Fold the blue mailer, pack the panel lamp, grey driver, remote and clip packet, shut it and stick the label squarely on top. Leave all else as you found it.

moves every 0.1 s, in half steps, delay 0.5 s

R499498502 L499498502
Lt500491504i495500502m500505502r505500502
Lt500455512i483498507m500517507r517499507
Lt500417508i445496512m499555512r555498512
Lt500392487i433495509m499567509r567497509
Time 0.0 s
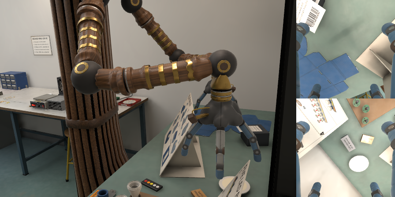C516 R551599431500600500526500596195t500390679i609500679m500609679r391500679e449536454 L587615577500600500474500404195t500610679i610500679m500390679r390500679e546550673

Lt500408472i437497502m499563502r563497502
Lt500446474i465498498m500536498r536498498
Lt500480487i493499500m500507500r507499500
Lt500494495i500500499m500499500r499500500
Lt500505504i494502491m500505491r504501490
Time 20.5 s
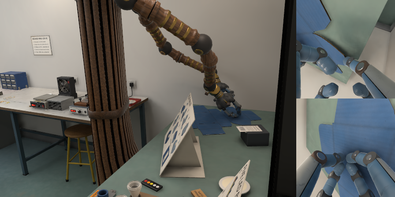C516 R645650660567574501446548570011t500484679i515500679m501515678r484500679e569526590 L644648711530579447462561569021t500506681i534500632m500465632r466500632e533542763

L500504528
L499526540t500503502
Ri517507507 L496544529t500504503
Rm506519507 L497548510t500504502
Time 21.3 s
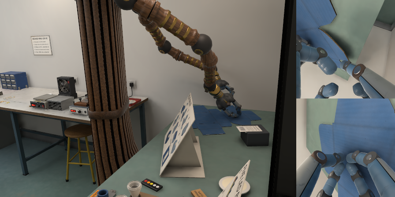C516 R645650660567574501446548570011t500484679i515500678m501515678r484500679e569526590 L644645712529579446462562569012t500497677i534500632m500465632r466500632e532540766

L499498492
Rm504520508
hold
hold
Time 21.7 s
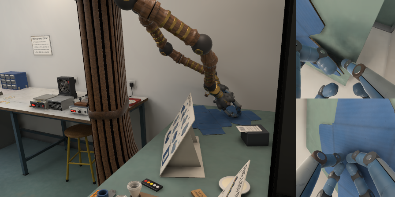C516 R645650660567574501446548570011t500484679i515500679m501515678r484500679e569526590 L643653711529578445462562569015t500500679i534500632m500465632r466500632e534543761

R492500499m504521508 L500498498500500498500
R484484498i519507507 L498498498497498496500
R455474498i516505506m503518506 L496498497496498497500
R423472498i510503503m502511503e510488470 L496496497496498499500
R405480497i502501500m500503500e505494475 L494496497496498499500
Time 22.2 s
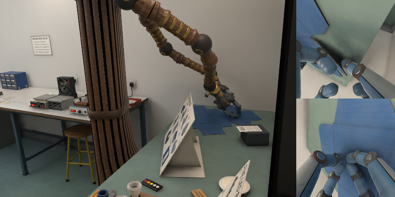C516 R645650660567574501446548569011t500484679i515500679m501515678r484500679e569526590 L643653710530579446462562569015t500500679i534500632m500465632r466500632e534543761

R400492495i488495495m497487495e498506482 L494496499496500497500
R397500496i485494494m496484494e490516487 L496498499496500497500
R397502498i487495495m497485495e489518491 L497498496496498497500
R399502497e487520494 L497498494496498497500
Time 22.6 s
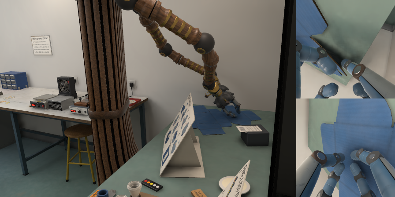C516 R643647660567574501446548569023t500484679i526504683m502526684r484500679e571524586 L644653710531578445462563568015t500500679i534500632m500465632r466500632e532545761

R400500495e487520496 L496498497496498497500
R398500495e484522500 L496498499496498497500
R398502495e482524502 L496498499496500497500
R400504495e481526507 L496498497496498499500
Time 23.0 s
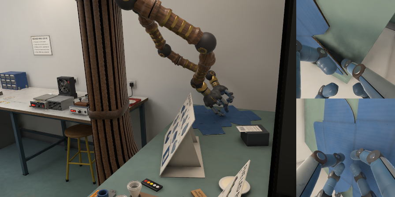C516 R621644660567574502446547569020t500484679i523502681m501524682r484500679e571524580 L643652710533575442463566565015t500500679i534500632m500465632r466500632e530546760

R405508497e477530509 L496498499496498499500
R429522497e476532513 L498498498
R455536498e476530515
R479536497e482522513
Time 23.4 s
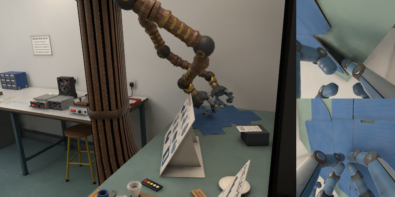C516 R599644660567574502446547570012t500484679i517500679m500516679r484500679e568528578 L643652709535572440464570562015t500500679i534500632m500465632r466500632e528548759

R492526497
R500516498m502502501
Rm504505502
Ri505505503m505506503
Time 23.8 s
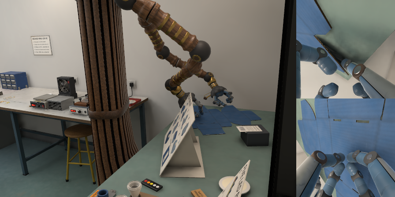C516 R580647660567574502446547570012t500484679i516500679m500516679r484500679e564534580 L643652709537570438464572559015t500500679i534500632m500465632r466500632e527549758

Ri506506504m506507503
Ri507507504m507508504 L499498496
Ri508508505m508509504 L505496479500496498500
Ri509509505m509510505 L513494464500494498500
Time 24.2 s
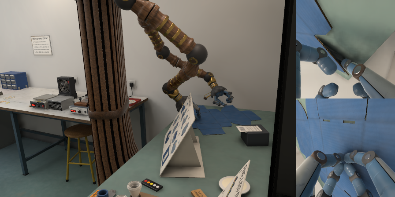C516 R577651660567574501446547570008t500484679i512496676m496511677r483500679e561537581 L643652709537570438464572559015t500500679i534500632m500465632r466500632e527549757

Ri510510505m509511505 L523494459500494500500
Ri510510505m510511505 L529496460
Ri511511506m510512506 L531496463
Ri512511506m511512506 L534494467t500500499e546490480
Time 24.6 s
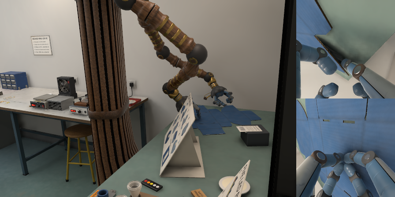C516 R577651660567574501446547570008t500484679i512496676m496511676r483499679e561537581 L643652708537569438464572559015t500500679i534500632m500465632r466500632e528549757

Ri512512506m511513506 L534492469500504498500
R498512498i513512506m512513506 L536486469500510498500t500498499
Ri514513506m512514506 L537482473498514498500t500498499
Rm513515506 L541476474497516496500
